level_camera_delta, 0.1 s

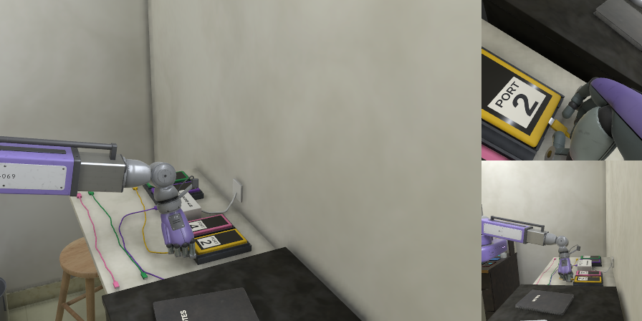R -126 760 1133, 3 94 35, 42 31 -85, 7, tips 17 29 104, 18 66 105, 6 36 87, -8 32 78, -18 32 71. Base. Camera 781, 1 39 92, 100 -3 0

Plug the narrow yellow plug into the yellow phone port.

R498501499483504502499t500499500i500500500m500500500r500500500l500500500 B500500500
